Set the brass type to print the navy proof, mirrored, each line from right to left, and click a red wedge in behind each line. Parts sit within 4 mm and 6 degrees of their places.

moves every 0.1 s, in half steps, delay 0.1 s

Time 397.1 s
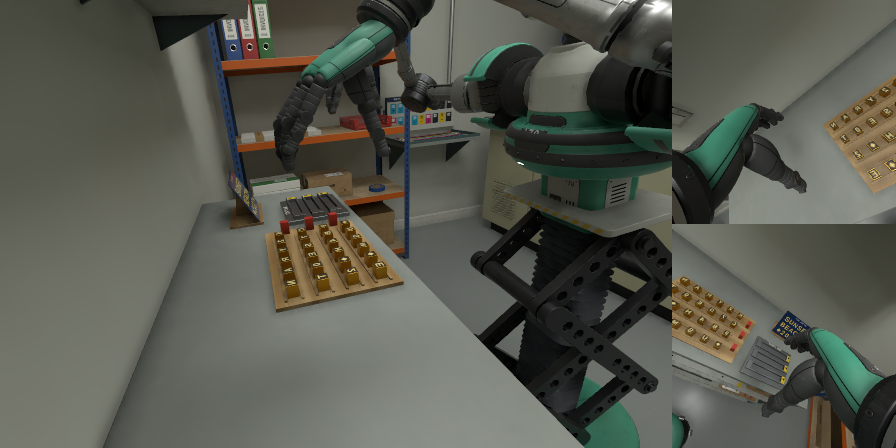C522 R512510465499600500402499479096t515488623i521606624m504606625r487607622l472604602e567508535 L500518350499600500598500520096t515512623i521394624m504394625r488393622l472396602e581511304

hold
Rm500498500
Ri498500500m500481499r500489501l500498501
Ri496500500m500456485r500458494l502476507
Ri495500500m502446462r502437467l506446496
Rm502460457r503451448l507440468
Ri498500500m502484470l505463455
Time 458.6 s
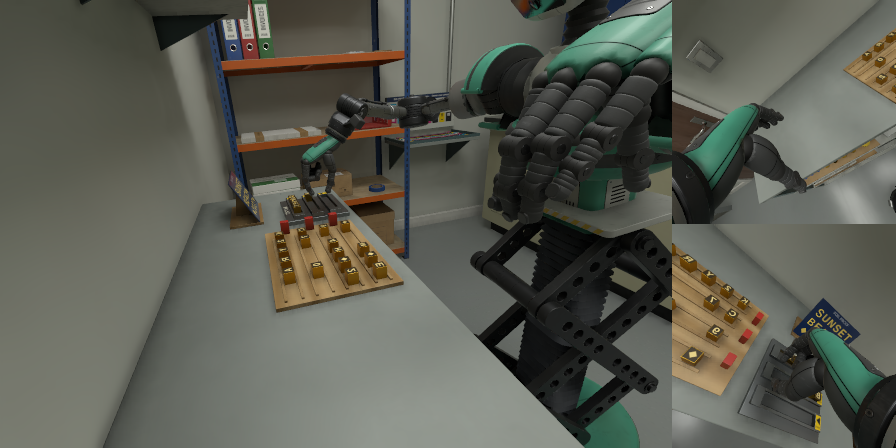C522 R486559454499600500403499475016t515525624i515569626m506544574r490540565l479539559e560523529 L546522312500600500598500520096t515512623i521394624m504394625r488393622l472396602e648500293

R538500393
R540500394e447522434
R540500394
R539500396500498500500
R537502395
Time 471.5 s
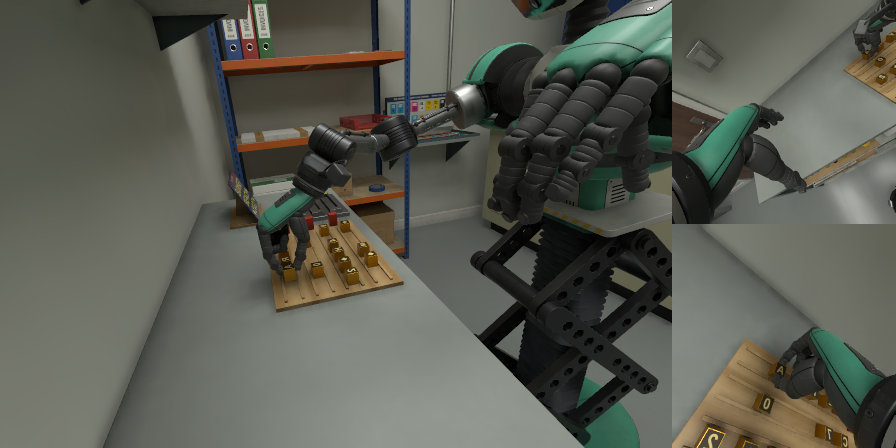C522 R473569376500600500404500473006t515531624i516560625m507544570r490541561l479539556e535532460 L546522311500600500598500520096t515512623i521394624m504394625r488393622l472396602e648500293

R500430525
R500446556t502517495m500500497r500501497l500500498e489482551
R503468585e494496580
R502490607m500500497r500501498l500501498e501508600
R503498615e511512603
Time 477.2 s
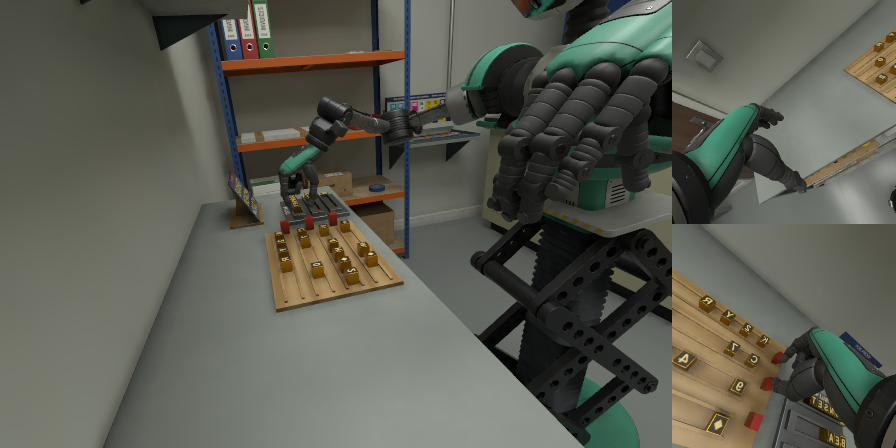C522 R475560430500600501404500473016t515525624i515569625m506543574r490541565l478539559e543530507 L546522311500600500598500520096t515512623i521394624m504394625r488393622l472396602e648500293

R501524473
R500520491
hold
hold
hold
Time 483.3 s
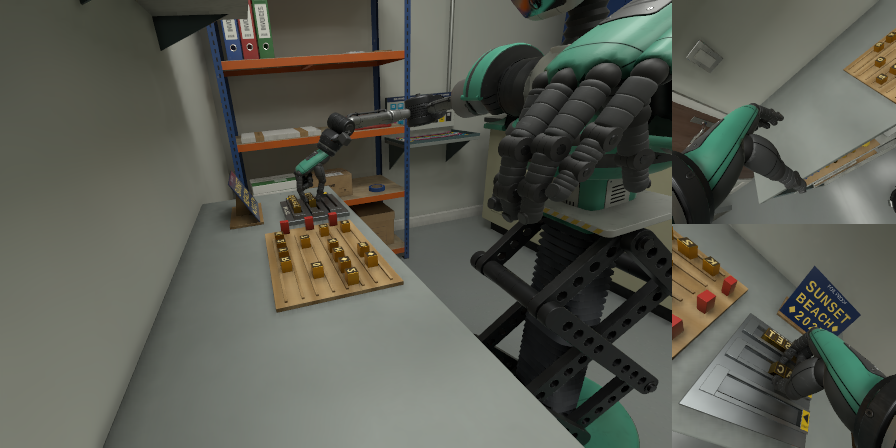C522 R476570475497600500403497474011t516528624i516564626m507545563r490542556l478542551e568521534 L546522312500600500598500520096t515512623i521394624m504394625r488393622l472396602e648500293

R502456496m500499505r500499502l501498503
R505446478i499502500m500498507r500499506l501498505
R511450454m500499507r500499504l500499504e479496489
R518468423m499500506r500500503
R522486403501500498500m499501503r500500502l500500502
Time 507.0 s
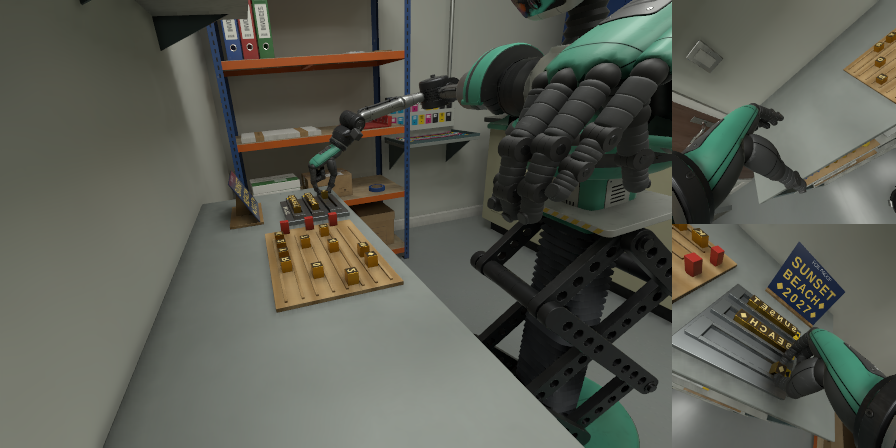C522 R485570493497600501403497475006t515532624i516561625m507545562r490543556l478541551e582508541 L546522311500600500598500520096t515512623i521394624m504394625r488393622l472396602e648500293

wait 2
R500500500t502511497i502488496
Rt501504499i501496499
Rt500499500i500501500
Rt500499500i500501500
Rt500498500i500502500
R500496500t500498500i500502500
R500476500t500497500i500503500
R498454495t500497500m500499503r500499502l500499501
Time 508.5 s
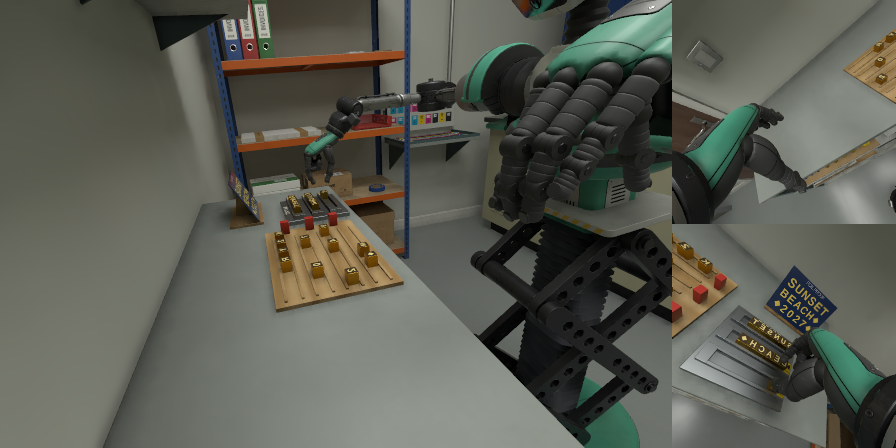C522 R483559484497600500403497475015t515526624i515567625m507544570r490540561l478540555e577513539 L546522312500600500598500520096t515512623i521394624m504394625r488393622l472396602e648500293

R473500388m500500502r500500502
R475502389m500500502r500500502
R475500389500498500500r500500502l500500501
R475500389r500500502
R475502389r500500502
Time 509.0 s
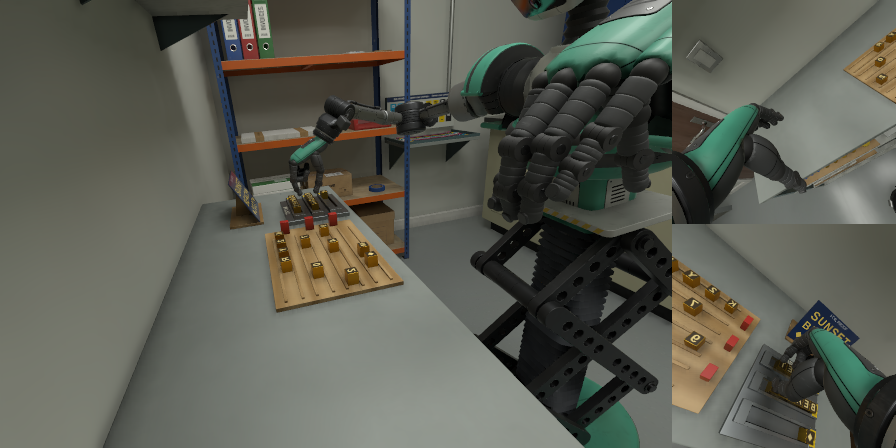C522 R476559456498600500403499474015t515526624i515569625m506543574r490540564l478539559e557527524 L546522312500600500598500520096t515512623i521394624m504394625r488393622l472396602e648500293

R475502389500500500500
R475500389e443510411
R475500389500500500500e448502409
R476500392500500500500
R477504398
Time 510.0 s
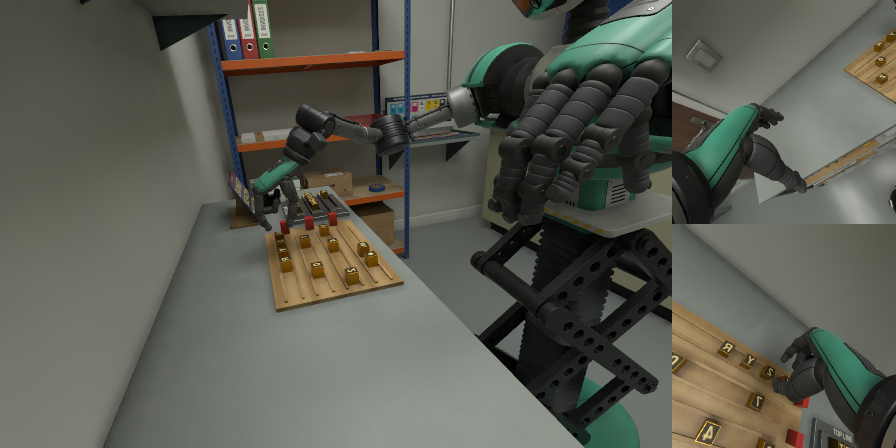C522 R465563408500600501403500474015t515525624i515569625m506543574r490540566l478539559e535533484 L546522311500600500598500520096t515512623i521394624m504394625r488393622l472396602e648500293

R499500502
R500500500
R500504500
R499516502
R499530502
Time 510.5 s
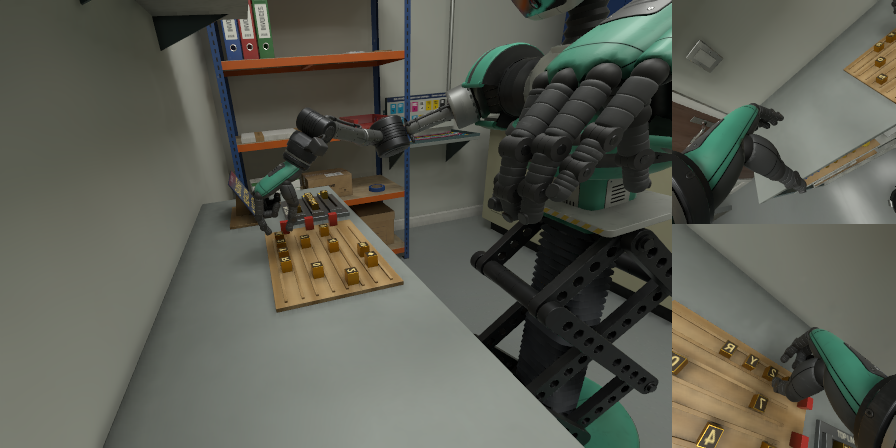C522 R465565408500600500403500474015t515525624i515569625m506543574r490540566l478539559e536533484 L546522311500600500598500520096t515512623i521394624m504394625r488393622l472396602e648500293

R499536502
R500532500
R500518500
hold
hold
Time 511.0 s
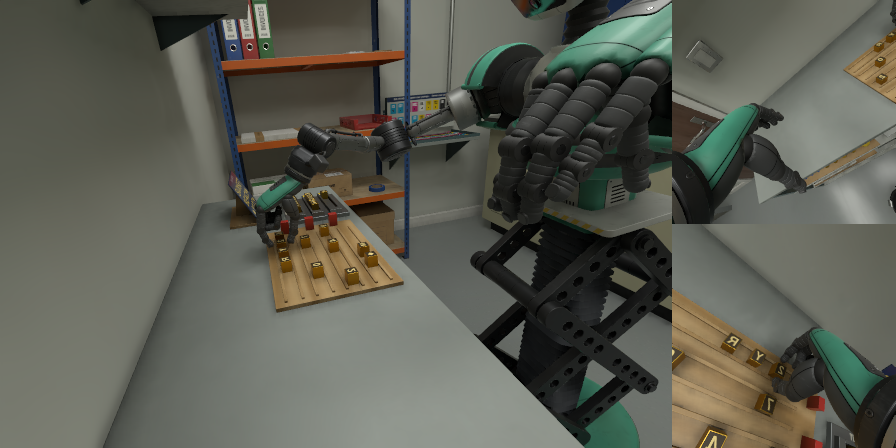C522 R465572408500600500403500474015t515525624i515569625m506543574r490540566l478539559e537536484 L546522311500600500598500520096t515512623i521394624m504394625r488393622l472396602e648500293

hold
Rt500504500i500496500
hold
Ri500496500
Rt500503500i500495500
Rt500503500
Rt500503500i500495500
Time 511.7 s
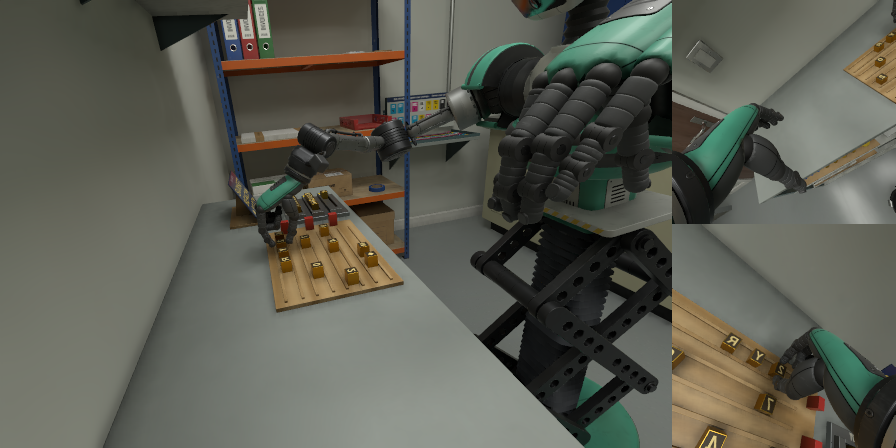C522 R465572408500600500403500474009t515529624i515564625m506543574r490540566l478539559e537536484 L546522311500600500598500520096t515512623i521394624m504394625r488393622l472396602e648500293

Ri500497499
Rt501508498i502491497m500500498r500501498l501501498
Rt502515495i503485494m500500497r500500497
Rt502516495i503485495m500500497r500500497l501501497
R502486501t502517495i502484495m500500497r500500497
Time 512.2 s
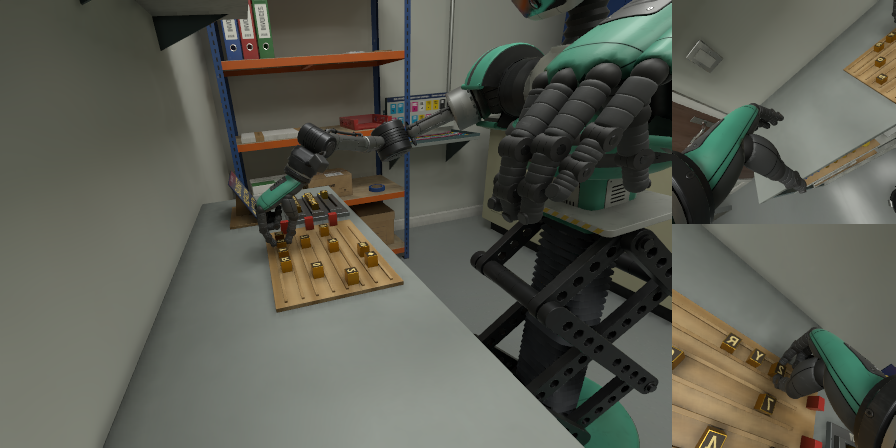C522 R465572408500600500403500474006t515531624i516561625m506544573r490540564l479540558e537536484 L546522311500600500598500520096t515512623i521394624m504394625r488393622l472396602e648500293

R502464501m500500497r500500497l500500498
R502440505m500500497r500500497l500500498e490474506
R503430515m500500497r500500497l500500498e491468513
R511438540
R521458572m500500497r500501497l500501498
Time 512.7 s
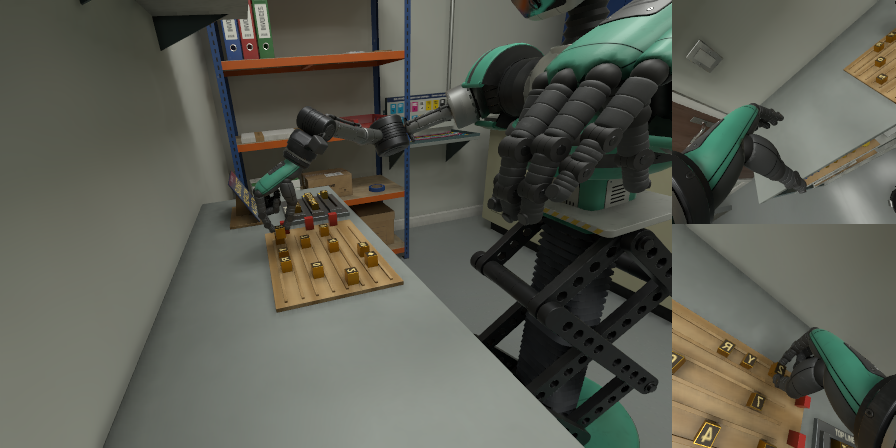C522 R465562410499600500403500474006t515531624i516561625m506544568r490540560l479540554e536532486 L546522311500600500598500520096t515512623i521394624m504394625r488393622l472396602e648500293

R527482598
R528494610500500500500m500500497l500501498
R530498611
R532500612500500500500m500501498r500501499l500501499
R532500612e561480595
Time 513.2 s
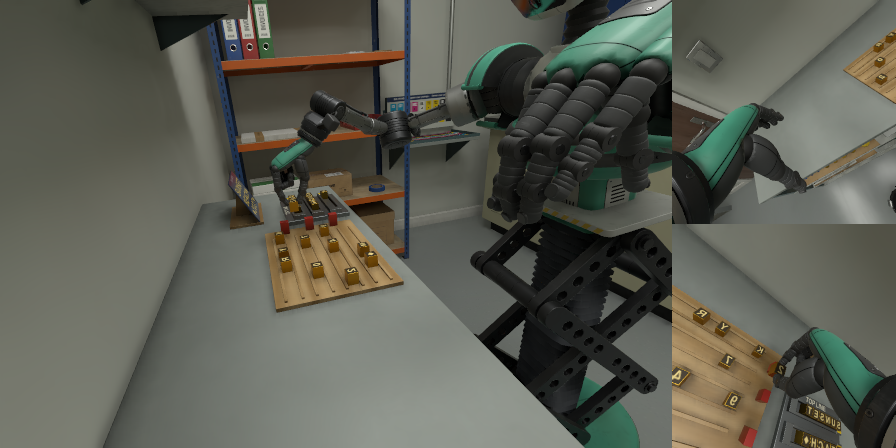C522 R471556432499600500403499474006t515531624i516561625m506544564r490541557l478541552e543531506 L546522312500600500598500520096t515512623i521394624m504394625r488393622l472396602e648500293

R530500611e566474589
R530500611500500500500r499501499e573466584
R530500611e579458578
R532500612500502500500e583446573
R530500611
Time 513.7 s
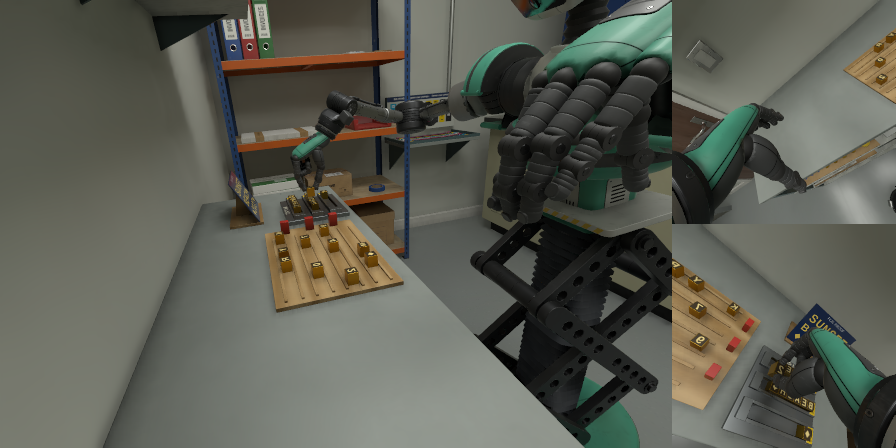C522 R479557461498600500403498474006t515531624i515561625m506545563r490542556l478542551e561524529 L546522312500600500598500520096t515512623i521394624m504394625r488393622l472396602e648499293

R529504604
R525512594500500500500
R522524570
R513534541
R504530514
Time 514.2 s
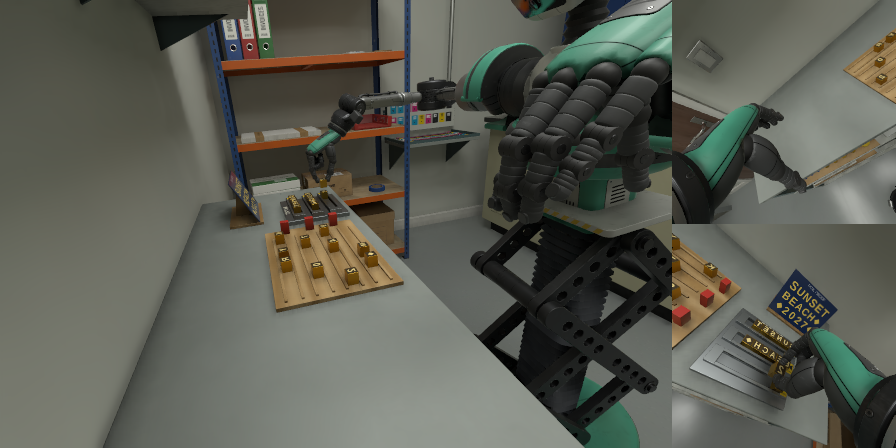C522 R486559485497600500403497475006t515531624i515561625m506545563r490543556l478542551e580509541 L546522312500600500598500520096t515512623i521394624m504394625r488393622l472396602e648500293

R499516502
R500504500
hold
hold
hold
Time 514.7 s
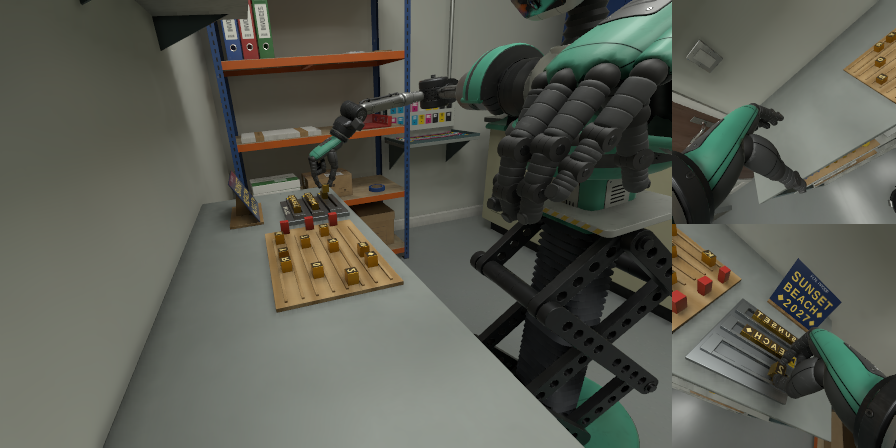C522 R486563487497600500403497475006t515531624i515561625m506545563r490543556l478542551e581508541 L546522311500600500598500520096t515512623i521394624m504394625r488393622l472396602e648500293

R498508499
R497518501
R499524502
R502522501
R501520503
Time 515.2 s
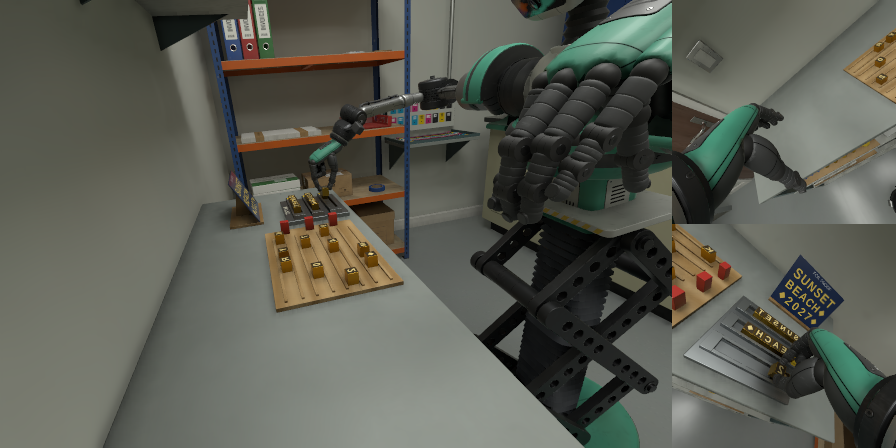C522 R486566487497600500403497475006t515531624i515561625m506545563r490543556l478542551e581509541 L546522312500600500598500520096t515512623i521394624m504394625r488393622l472396602e648500293

R500518504
R500512504
hold
hold
R500502500t501512496i502488496
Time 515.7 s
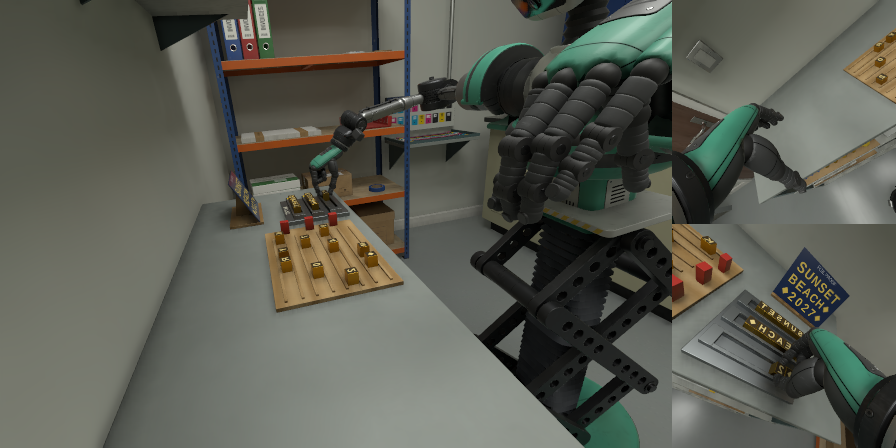C522 R486570488497600500403497475006t515532624i515561625m506545563r490543556l478542551e581510541 L546522311500600500598500520096t515512623i521394624m504394625r488393622l472396602e648500293

Rt501504499i501496499
Rt500499500i500501500
Rt500499500i500501500
Rt500498500i500501500
R500494500t500498500i499502500
R500476500t500495500i499506500m500500502r500499501l500499501
R500454496t500497500m500500504r501497503l500500503
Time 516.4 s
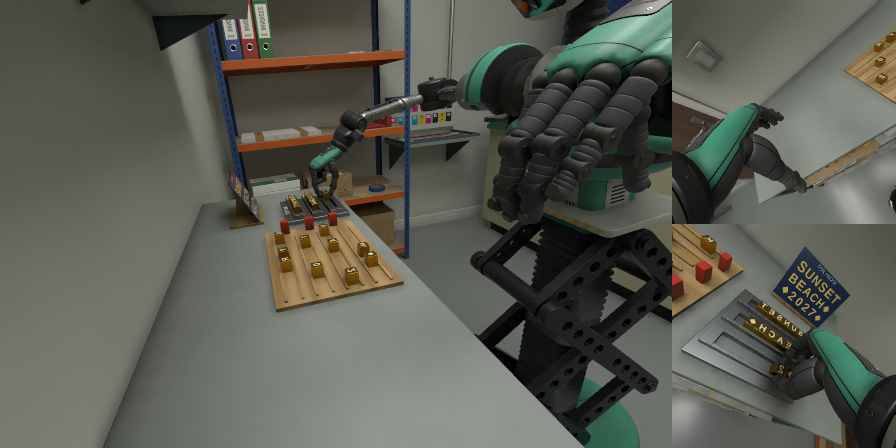C522 R486570488497600500403498475010t515529624i515564626m506545563r490543556l478542551e581510541 L546522312500600500598500520096t515512623i521394624m504394625r488393622l472396602e648500293

R500446475t500498500i500503500m500499504r500499506l500499504
R500450448m500497505r500499504l501498506
R500468419m500499505r500500503l501498503
R499486400m500500503r500501504l500500502
R500498389m500500502r500500504l500500502
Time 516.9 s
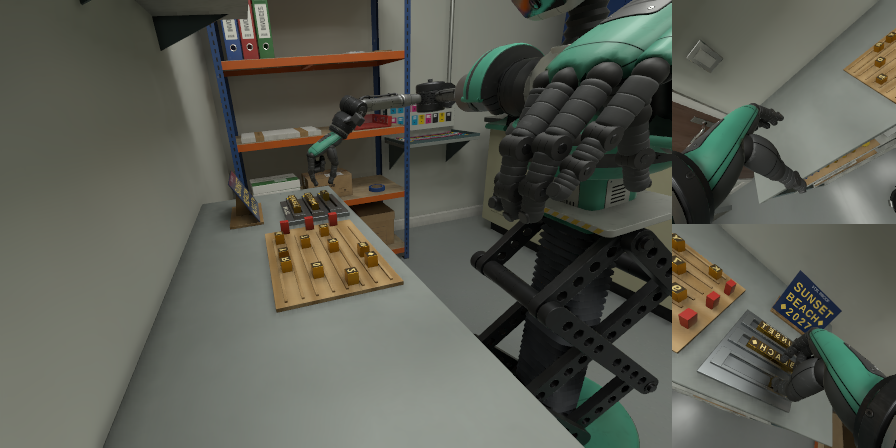C522 R486559479497600500403497475015t515526624i515569626m507542570r490540561l478540557e577513539 L546522312500600500598500520096t515512623i521394624m504394625r488393622l472396602e648500293

R501500387m500500502r500500502
R501500387m500500502r500500502e427552441
R501502387501498498500m500500502r500500501e427544432
R500500389m500501502l501499501
R500502389
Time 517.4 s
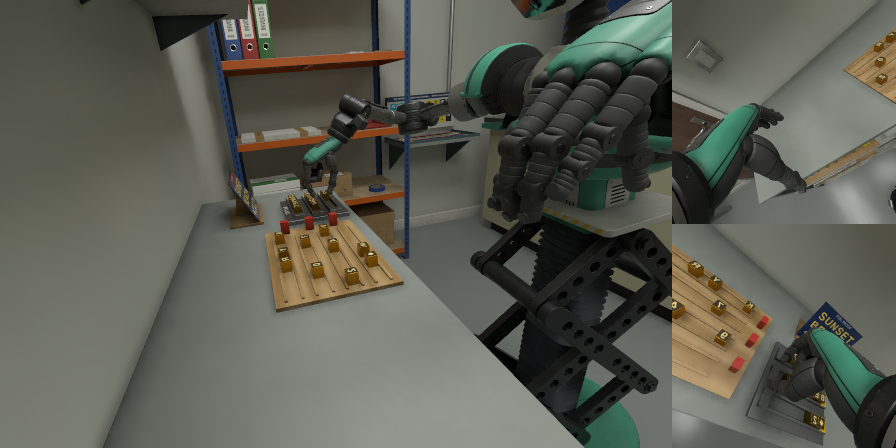C522 R486559450498600500403498475015t515526624i515569626m507543573r490540566l478540559e559528526 L546522312500600500598500520096t515512623i521394624m504394625r488393622l472396602e648500293

R500502389
R501502387
R502500388
R502500390e454508408
R502500390498500499500e459502406
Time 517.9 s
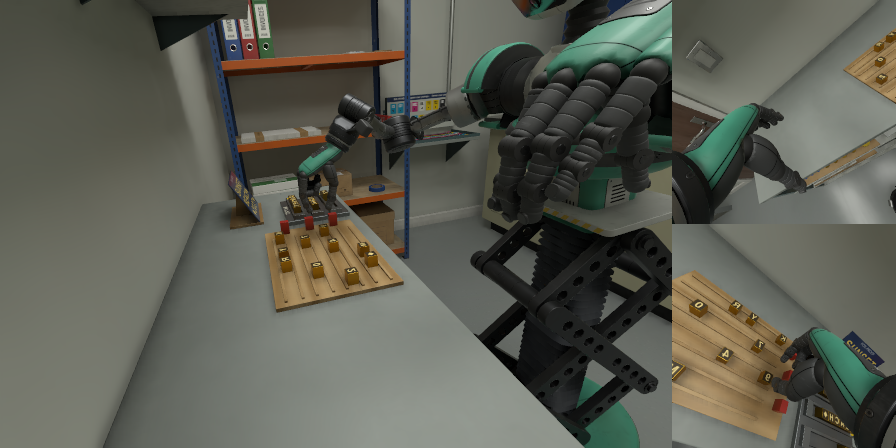C522 R486560422499600500403499474016t515526624i515569626m507543574r490540566l479539560e544535503 L546522312500600500598500520096t515512623i521394624m504394625r488393622l472396602e648499293

R500500389e465500403
R500500389e474498400
R502502390e480494401
R502504397
R502508411
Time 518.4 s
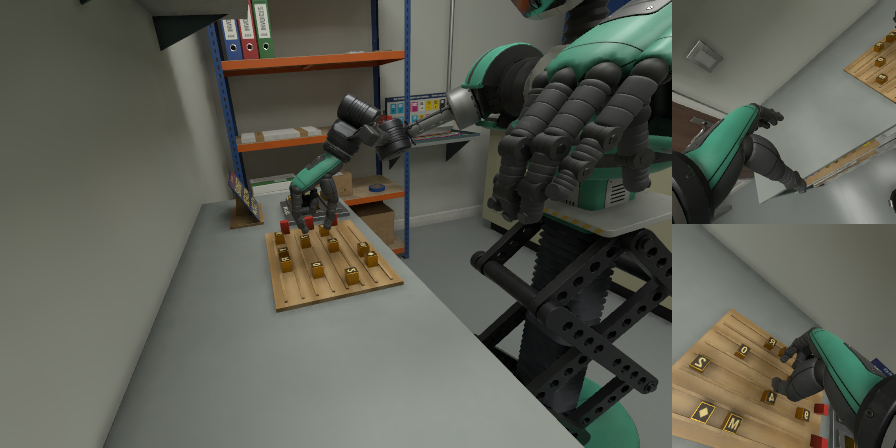C522 R486560393500600500403500474016t515526624i515569626m507543574r490540566l479539560e535535478 L546522311500600500598500520096t515512623i521394624m504394625r488393622l472396602e648500293

R500516439
R499522468
R500518491
R500508500
R499500502500500500500
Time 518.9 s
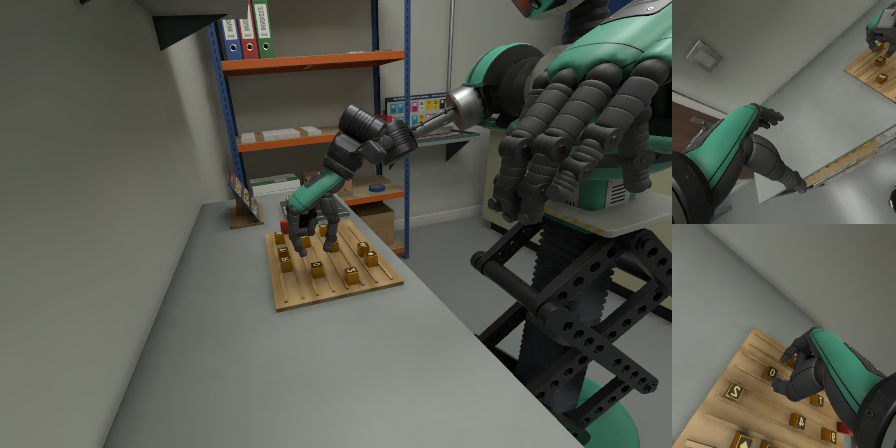C522 R486564379500600500403500474016t515526624i515569626m507543574r490540566l479539560e535535466 L546522311500600500598500520096t515512623i521394624m504394625r488393622l472396602e648500293

hold
hold
R500514500
R500530500500498500500
R500538500
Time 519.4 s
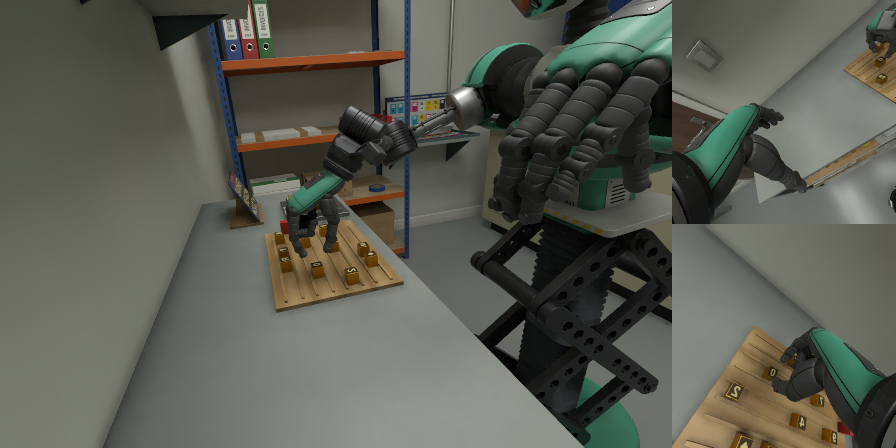C522 R486565379500600500403500474016t515526624i515569626m507543574r490540566l479539560e535536466 L546522311500600500598500520096t515512623i521394624m504394625r488393622l472396602e648500293

R500534500
R500520500
hold
hold
Rt500502500i500495499
Rt500504500i500493499
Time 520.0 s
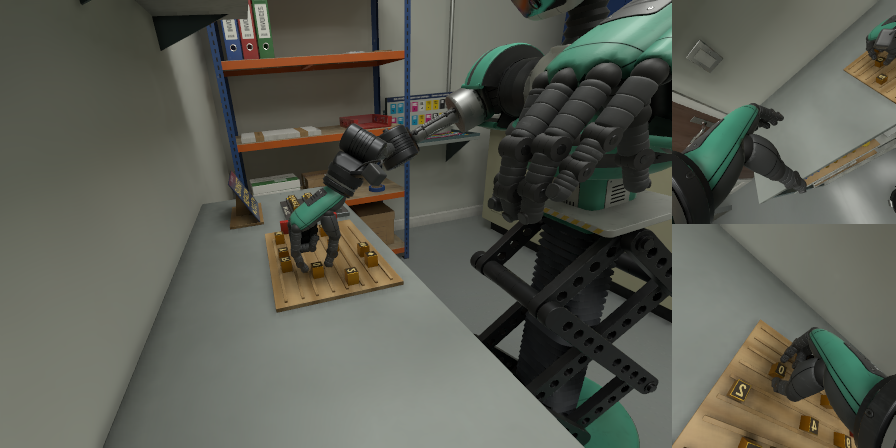C522 R486572379500600500404500473016t515526624i515569626m507543574r490540566l479539560e537538466 L546522311500600500598500520096t515512623i521394624m504394625r488393622l472396602e648500293

R500502500t500504500i500494500
Rt500504500i500496500
Rt500504500i500496500
Rt500501499
Rt501507498i502491497m500500498r500500498l500501498
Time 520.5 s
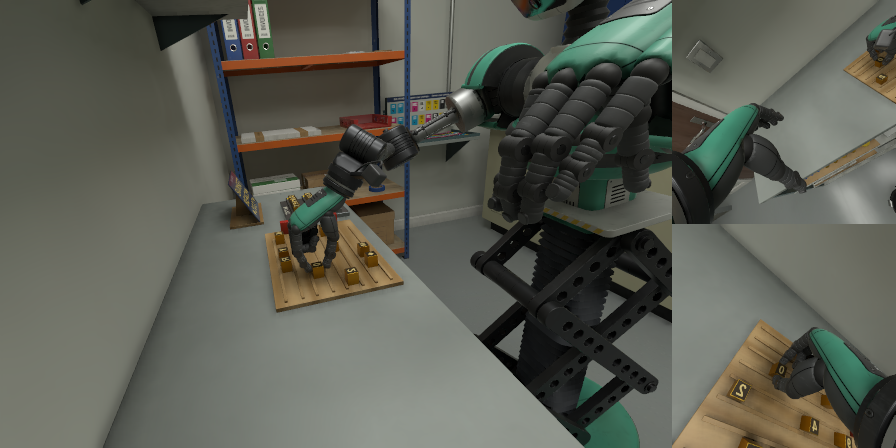C522 R486572379500600500404500473008t515530624i515562626m507544574r490540566l479539560e537539466 L546522311500600500598500520096t515512623i521394624m504394625r488393622l472396602e648500293

Rt502514496i503485495m500500497r500500497l501500497
R502496501t502517495i503485494m500500497r500500497l501500497
R502476501t502517495i502485495m500500497r500500497l501500497
R501452503i502484494m500500497r500500497
R500432509m500500497r500500497l500500498e488470505
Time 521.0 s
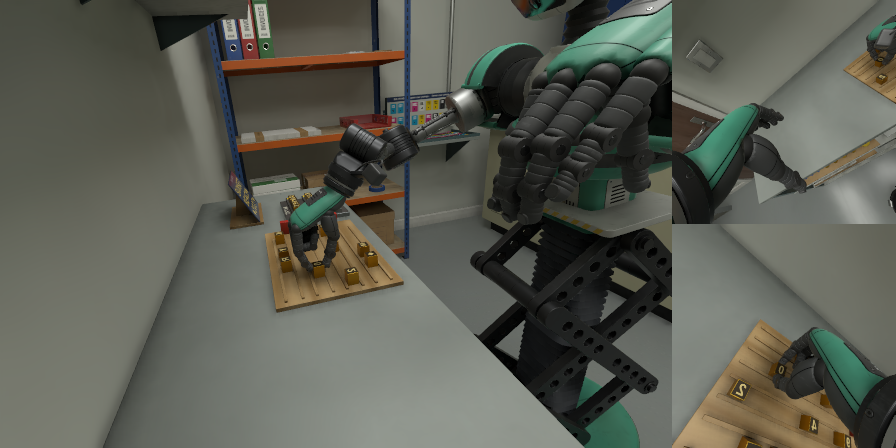C522 R486571379500600500404500473006t515531624i516560625m507544571r490540562l479539556e537538466 L546522311500600500598500520096t515512623i521394624m504394625r488393622l472396602e648500293

R500428525m500500497r500500497l500500498e486470518
R500446556e493482548
R502470587m500500497r500501497l500501498e501498575
R500486606500502500500e511506594
R502496612m500500497l500501498e519508601
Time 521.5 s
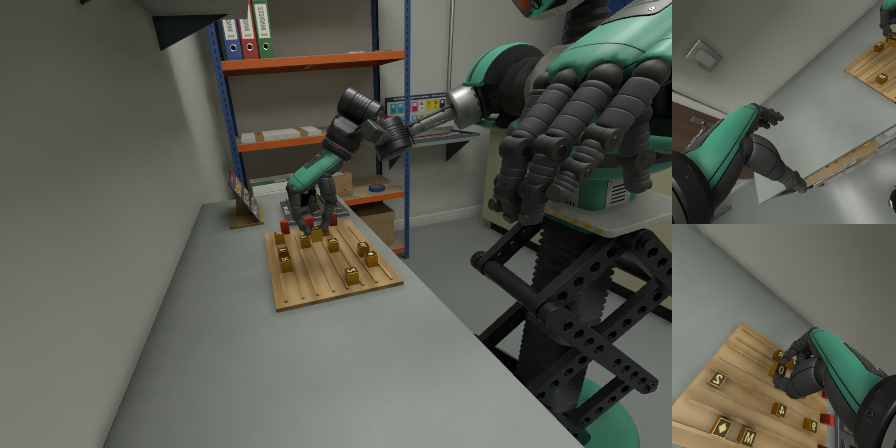C522 R486557390499600500404500473006t515531624i516560625m507544566r490540558l479540553e535533475 L546522311500600500598500520096t515512623i521394624m504394625r488393622l472396602e648500293

R503500615e526506602
R504500613m500501498r499501499l500501499e533502601
R502502612500500500500e538496599
R502500612
R501500614r500502499l500501500
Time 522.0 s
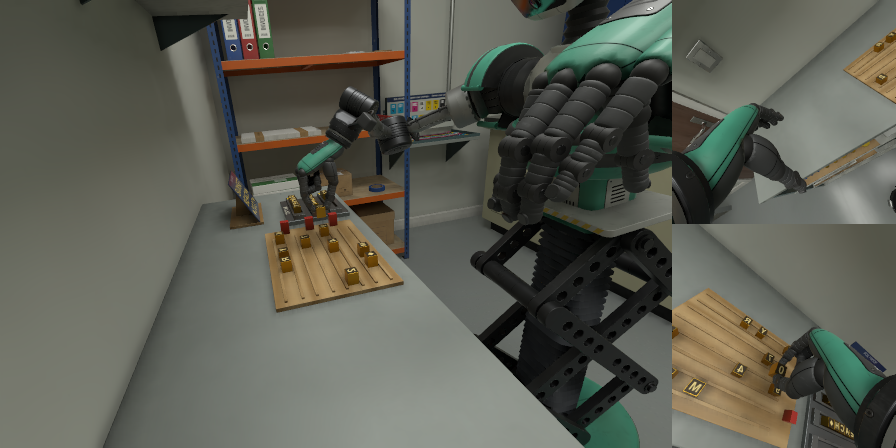C522 R487556418499600500403499474007t515531624i516560625m507545563r490542556l478541551e542534501 L546522311500600500598500520096t515512623i521394624m504394625r488393622l472396602e648500293

R501498614502500501500
R501500614
R502500612
R502500612
R502500612
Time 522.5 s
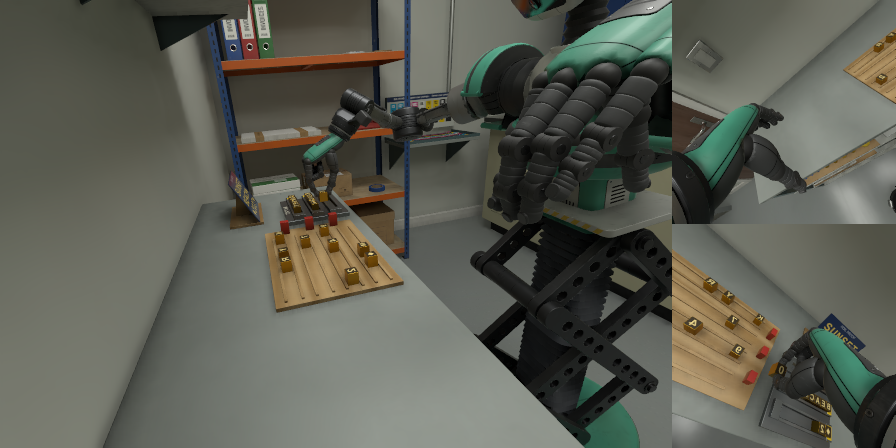C522 R487557447498600500403498474007t515531624i516560625m507545563r490543556l478542551e557529524 L546522312500600500598500520096t515512623i521394624m504394625r488393622l472396602e648500293

R502500612500502500500
R503500610
R503508601
R502518587
R501530555
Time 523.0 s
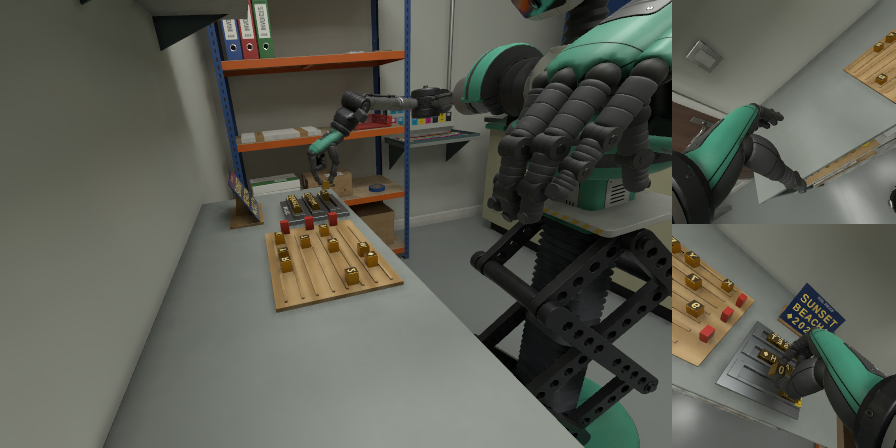C522 R488557475497600500403497475007t515531624i516560625m507545563r490543556l478542551e575515539 L546522312500600500598500520096t515512623i521394624m504394625r488393622l472396602e648500293

R500534525
R499524506
hold
hold
R503498499
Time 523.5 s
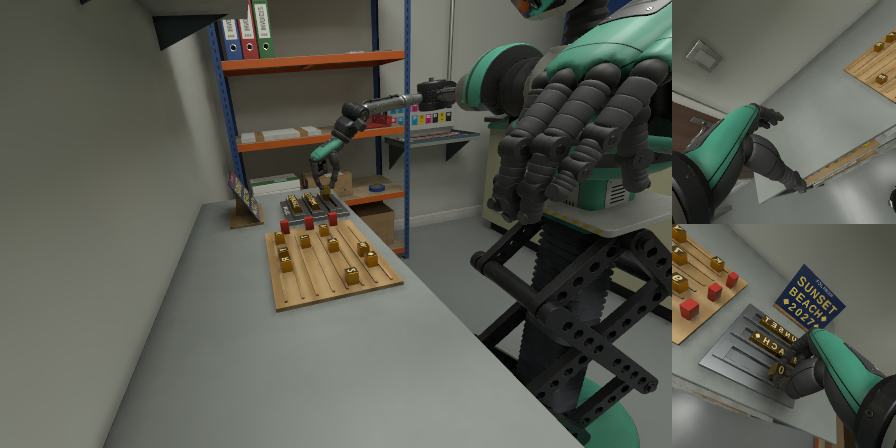C522 R487563482498600500403498475007t515531624i516560625m507545563r490543556l478542551e580510540 L546522311500600500598500520096t515512623i521394624m504394625r488393622l472396602e648500293

R503500499
R500508500
R498518499t503517495i502485495
R498522499
R500524500499500502500
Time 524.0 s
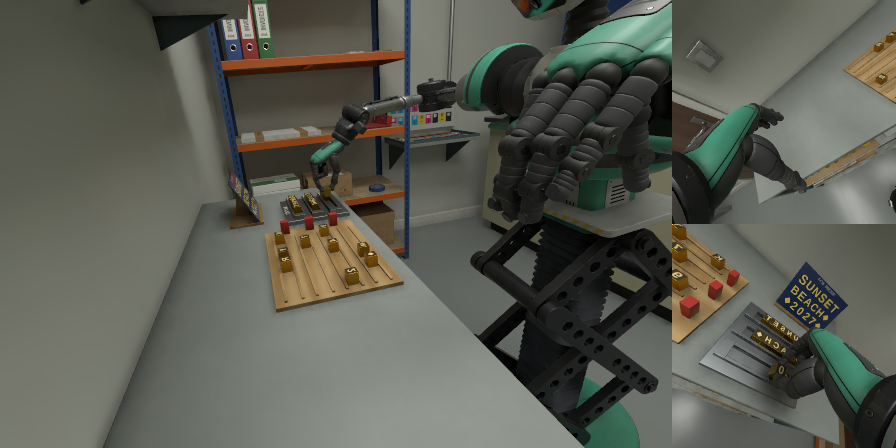C522 R487566482497600500403498475007t516531624i516561625m507545563r490543556l478542551e580511540 L546522312500600500598500520096t515512623i521394624m504394625r488393622l472396602e648500293

R500522504
R501518507
R500510504
hold
hold
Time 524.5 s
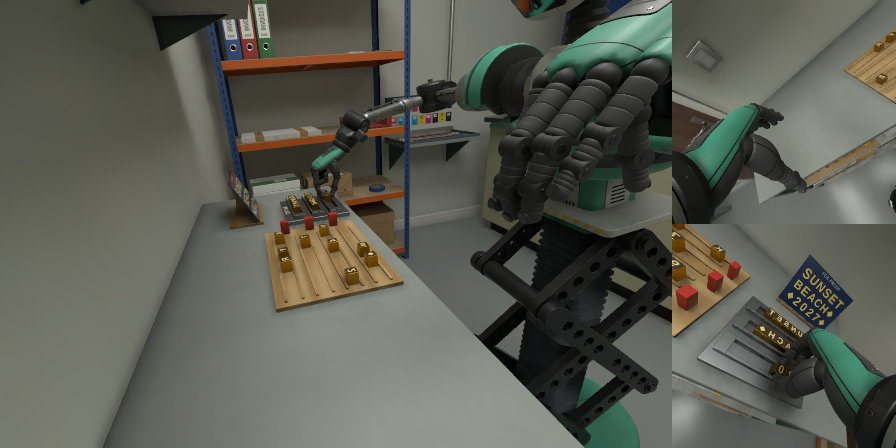C522 R487570483497600500403497475006t516532624i516561625m507545563r490543556l478542551e580511540 L546522311500600500598500520096t515512623i521394624m504394625r488393622l472396602e648500293

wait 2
Rt501515495i503483494
R500500500t500508498i501491498
R500502500t500501500i499500500
Rt500499500i500501500
Rt500499500i500501500
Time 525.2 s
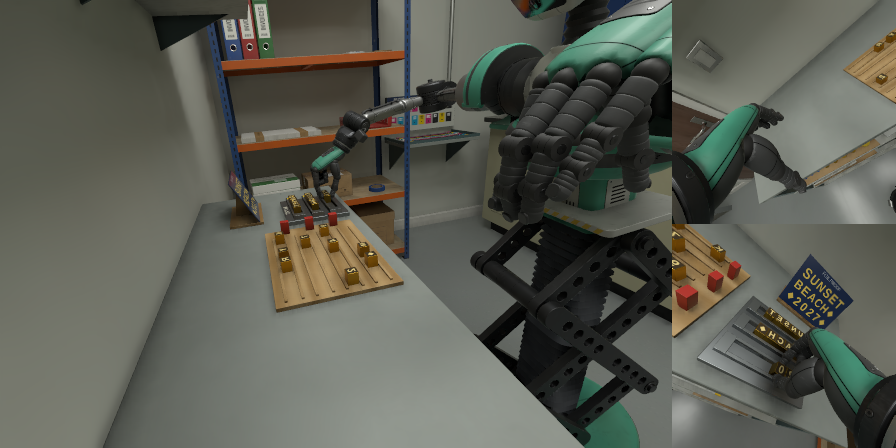C522 R487570483497600500403497475008t516531624i515562626m507545563r490543556l478542551e580511540 L546522311500600500598500520096t515512623i521394624m504394625r488393622l472396602e648500293

Rt500498500i500502500
R500500500t500497500i500502500
R500486500t500495500i500506499m500499504r500498504l501498502
R501462498l500499503
R501446485t500498500i500503500m500498507r500498507l501498505
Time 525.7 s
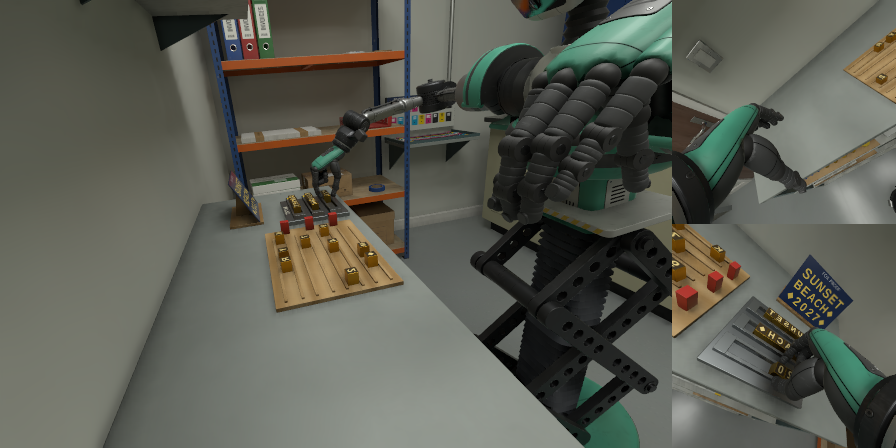C522 R487569483497600500403497475014t516526624i515567625m507544565r490542558l478541552e580511540 L546522312500600500598500520096t515512623i521394624m504394625r488393622l472396602e648500293

R504444462m499499507l500499504
R509460432501500498500m499500506r500500504
R511478406r500500502l500500502e448548475
R512494391t499501500r500500502
R514498388m500501501l501500502
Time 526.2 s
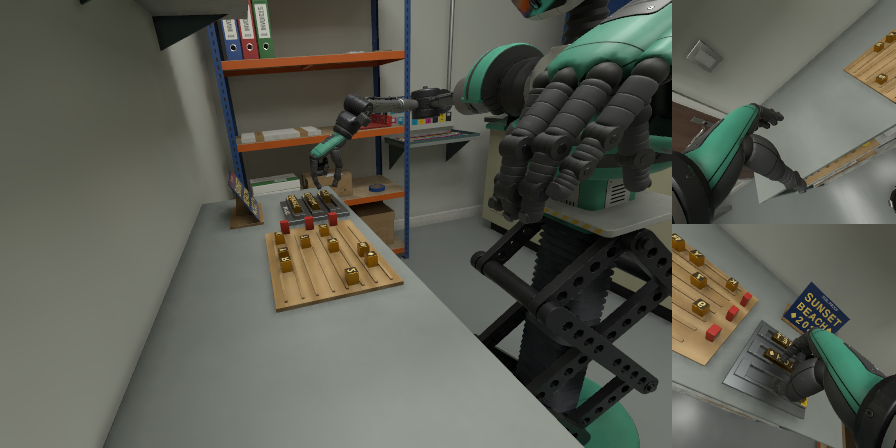C522 R489559468497600500403498475016t516525624i515569626m506543573r490541564l478540557e574517538 L546522312500600500598500520096t515512623i521394624m504394625r488393622l472396602e648500293

R515500386r500500501
R515500386m500500501
R515500386498498499500l500499501
R514502388
R514502388
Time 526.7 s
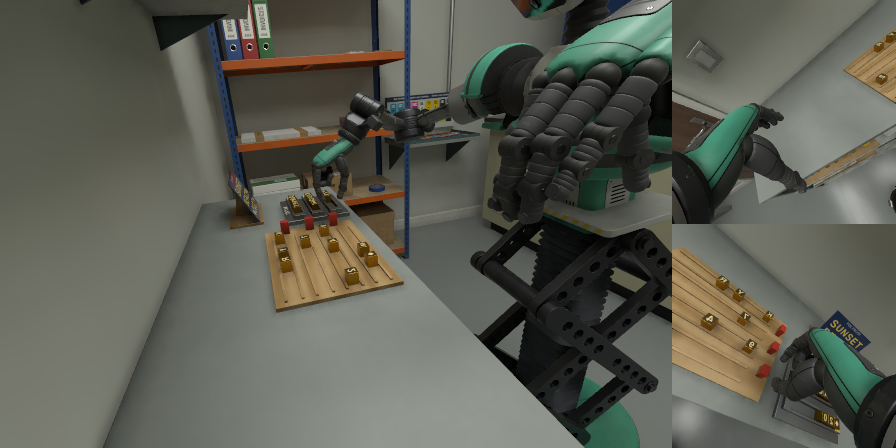C522 R493559439498600500403498474015t515526624i515569626m506543574r490541566l479539559e556531522 L546522312500600500598500520096t515512623i521394624m504394625r488393622l472396602e648500293

R515500386500500500500e440524407
R517500387e447516404
R515500386e453512401
R515500386e461510398
R514502388e469506396
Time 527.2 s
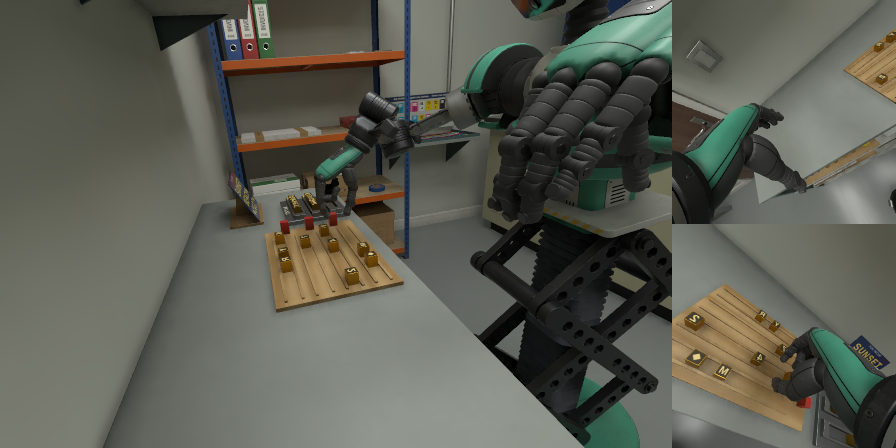C522 R497560410499600500403499474015t515526624i515569626m506543574r490541566l478539560e542538498 L546522311500600500598500520096t515512623i521394624m504394625r488393622l472396602e648500293

R516502389501500498500e475500397
R516500389
R515502390
R513504398497498501500
R510512421
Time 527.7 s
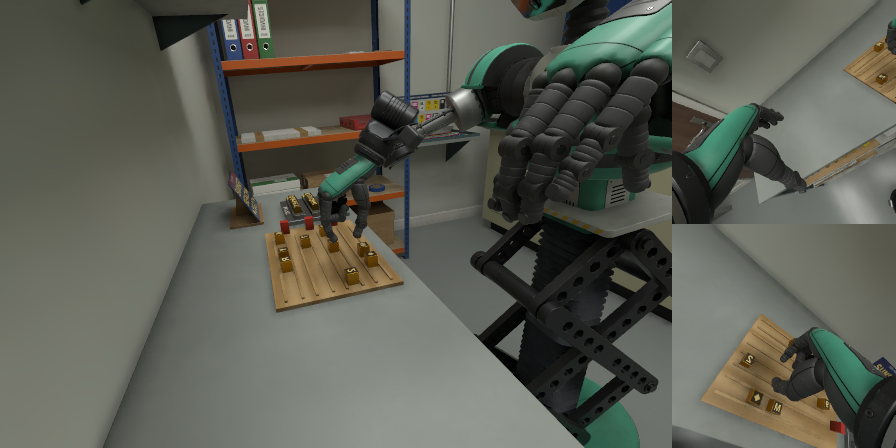C522 R501560381500600501403500474015t515526624i515569626m506543574r490541566l478539560e536538471 L546522311500600500598500520096t515512623i521394624m504394625r488393622l472396602e648500293

R506522454
R503522481
R502514496
R500502500500500500500
hold
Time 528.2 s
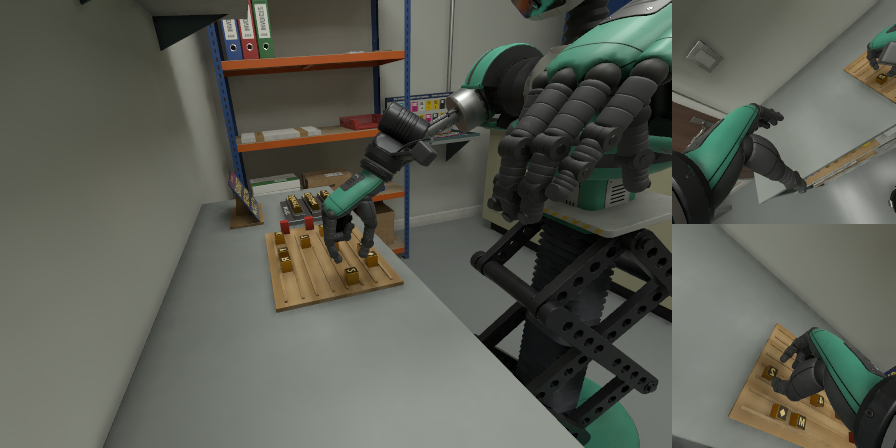C522 R502564372500600500404500473015t515526624i515569626m506543574r490541566l478539560e537538461 L546522312500600500598500520096t515512623i521394624m504394625r488393622l472396602e648500293

hold
R500516500
R497532501
R497538501
R499532502
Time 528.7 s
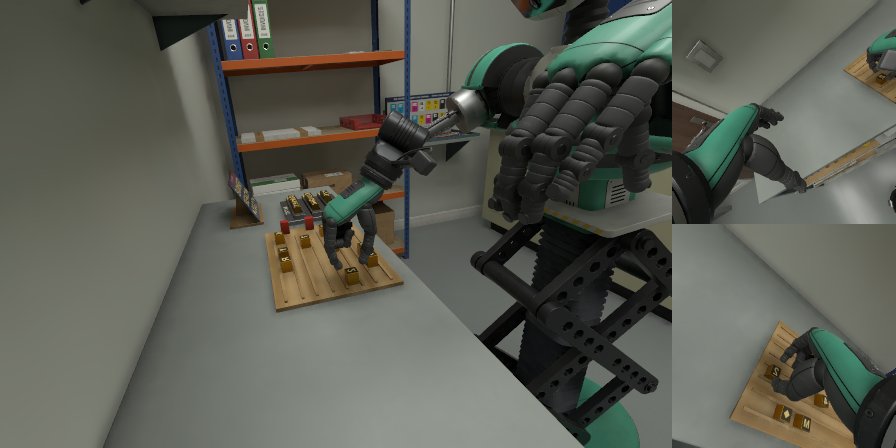C522 R501568372500600500404500473015t515526624i515569626m506543574r490541566l478539560e538540461 L546522311500600500598500520096t515512623i521394624m504394625r488393622l472396602e648500293

R502520501e502502505
hold
hold
hold
Rt500502500i499496500
Rt500505500i500494500
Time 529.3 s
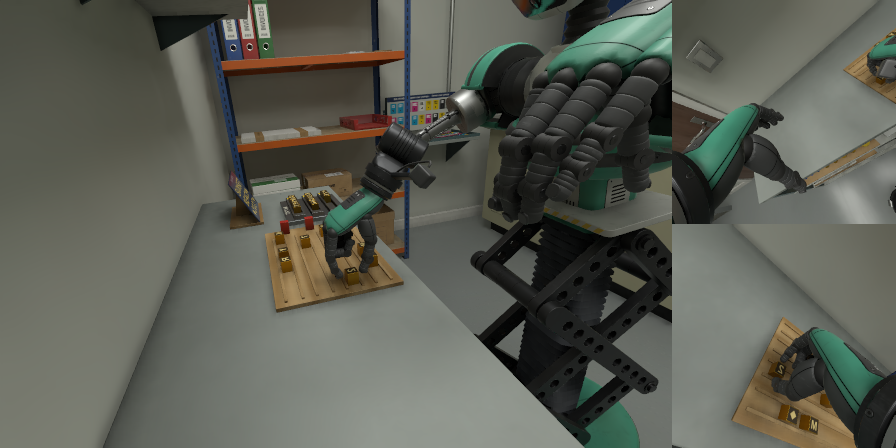C522 R502572372500600500404500474015t515526624i515569626m506543574r490541566l478539560e538541462 L546522311500600500598500520096t515512623i521394624m504394625r488393622l472396602e648499293

R501498498i500494500
Rt500504500i500493500
R500498500t500504500i500494500
Rt500502500i500496499
Rt501509497i502491496m500500498r500500499l501501498
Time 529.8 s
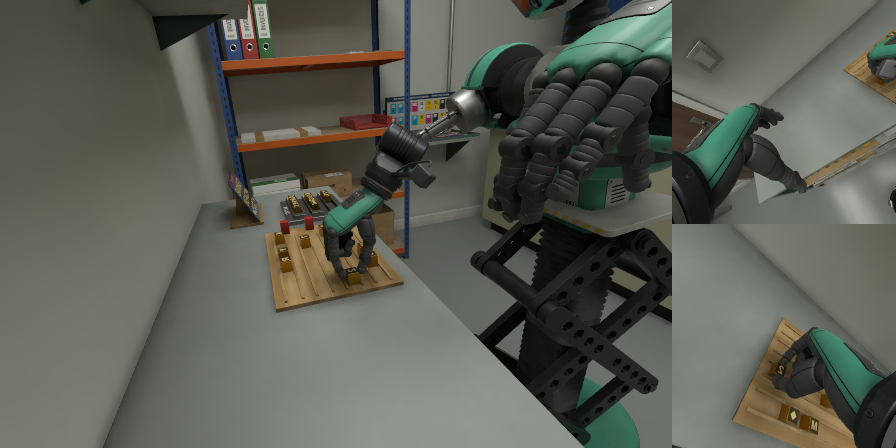C522 R502572372500600500404500473008t515530625i515562626m506543574r490541566l478539560e538541462 L546522311500600500598500520096t515512623i521394624m504394625r488393622l472396602e648500293

Rt502516495i503485494m500500497r500500497
R500496500t502518494i503484494m500500497l501500497
R500474500i502484494m500500497r500500497l501500497
R499450502m500500497r500500497
R499432511m500500497r500500497l500500498
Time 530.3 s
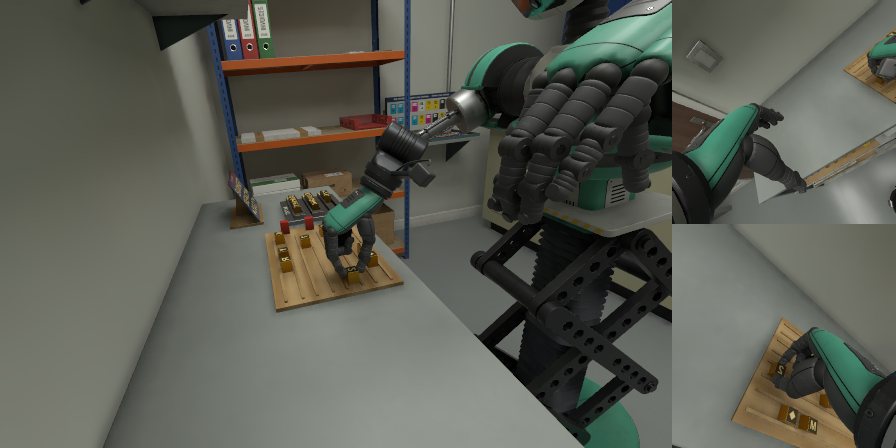C522 R501570372500600500404500474006t515531624i516560625m506544571r490540562l479539556e538540462 L546522311500600500598500520096t515512623i521394624m504394625r488393622l472396602e648500293

R497432528m500500497r500500497l500500498
R493448560
R489470589m500500497r500501497l500501498e495496579
R487490611500502500500e501504600
R487496615m500500497l500501498e510504605
